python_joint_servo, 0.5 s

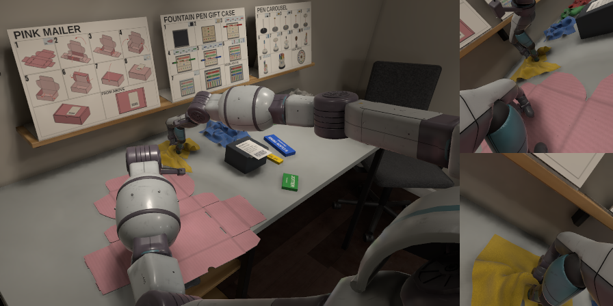R joints 97 21 -90 39 60 -42 39, 1041 -252 22, 4 -1 -100, 99 -14 4, 0, tips 21 42 154, 30 62 155, 5 63 155. L joints 67 11 -38 71 37 -63 -6, 875 -27 3, 3 -2 -100, -79 61 -3, 35, tips 28 -18 133, 25 -92 135, 8 -54 93. Torso joints 476. Base. Camera 109 525 763, 55 -65 -52, -72 -69 10
right.servo_j([1.699, 0.372, -1.563, 0.674, 1.046, -0.727, 0.689])
right.gripper.move(0.000)
right.move_thumb(0.021, 0.042, 0.154)
right.move_index(0.030, 0.062, 0.155)
right.move_middle(0.005, 0.063, 0.155)
left.servo_j([1.173, 0.188, -0.670, 1.240, 0.648, -1.103, -0.109])
left.gripper.move(0.035)
left.move_thumb(0.028, -0.018, 0.133)
left.move_index(0.025, -0.092, 0.135)
left.move_middle(0.008, -0.054, 0.093)
torso.move(0.476)
base.move(0.000, 0.000, 0.000)

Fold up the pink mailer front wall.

right.servo_j([1.704, 0.360, -1.598, 0.650, 1.077, -0.707, 0.685])
right.move_thumb(0.025, 0.076, 0.141)
right.move_index(0.028, 0.041, 0.146)
right.move_middle(0.006, 0.052, 0.149)
left.servo_j([1.154, 0.189, -0.670, 1.228, 0.646, -1.066, -0.119])
left.gripper.move(0.039)
left.move_thumb(0.029, -0.013, 0.132)
left.move_middle(0.008, -0.054, 0.094)
